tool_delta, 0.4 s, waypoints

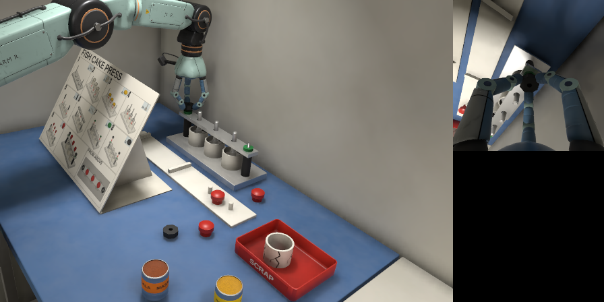R -71 470 1162, -1 100 -1, 76 1 65, 26, tips 0 -20 146, 19 11 146, -18 11 146. Base. Camera 595, 4 47 88, 100 -9 0

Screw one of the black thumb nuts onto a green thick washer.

R502501502499500612485t500518491i474487485m523489486 B500500500
